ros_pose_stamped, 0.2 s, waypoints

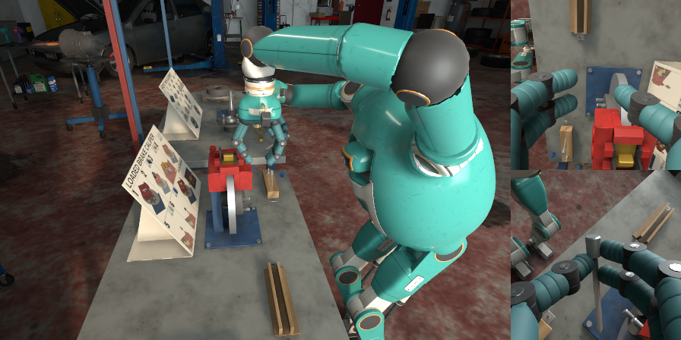R 357 -112 288, -32 66 -68, 68 66 32, 2, tips 0 -10 145, 12 11 146, -12 8 146. L 460 169 363, 1 0 -100, 100 1 1, 30, tips 0 24 145, 12 -23 147, -12 -23 147. Base. Camera 525 795 686, -8 -87 -49, -100 9 -1
right_pose: {position: {x: 0.3568, y: -0.1122, z: 0.2880}, orientation: {x: -0.303, y: -0.865, z: -0.284, w: 0.282}}
right_gripper: {position: 0.0025}
right_thumb: {thumb_x: 0.0000, thumb_y: -0.0102, thumb_z: 0.1448}
right_index: {index_x: 0.0115, index_y: 0.0107, index_z: 0.1462}
right_middle: {middle_x: -0.0115, middle_y: 0.0081, middle_z: 0.1457}
left_pose: {position: {x: 0.4603, y: 0.1689, z: 0.3631}, orientation: {x: 0.705, y: 0.709, z: 0.002, w: 0.003}}
left_gripper: {position: 0.0297}
left_thumb: {thumb_x: 0.0000, thumb_y: 0.0239, thumb_z: 0.1452}
left_index: {index_x: 0.0115, index_y: -0.0228, index_z: 0.1467}
left_middle: {middle_x: -0.0115, middle_y: -0.0229, middle_z: 0.1467}
base: {forward: 0.0000, left: 0.0000, turn_left: 0.000}

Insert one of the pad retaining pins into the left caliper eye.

right_pose: {position: {x: 0.3574, y: -0.0594, z: 0.2925}, orientation: {x: -0.155, y: -0.964, z: -0.145, w: 0.161}}
right_gripper: {position: 0.0000}
right_thumb: {thumb_x: 0.0000, thumb_y: -0.0002, thumb_z: 0.1408}
right_index: {index_x: 0.0115, index_y: 0.0007, index_z: 0.1423}
right_middle: {middle_x: -0.0115, middle_y: 0.0011, middle_z: 0.1427}
left_pose: {position: {x: 0.4603, y: 0.1684, z: 0.3620}, orientation: {x: 0.708, y: 0.706, z: 0.000, w: 0.004}}
left_gripper: {position: 0.0299}
left_thumb: {thumb_x: 0.0000, thumb_y: 0.0240, thumb_z: 0.1451}
left_index: {index_x: 0.0115, index_y: -0.0233, index_z: 0.1466}
left_middle: {middle_x: -0.0115, middle_y: -0.0234, middle_z: 0.1467}
base: {forward: 0.0005, left: 0.0000, turn_left: 0.000}
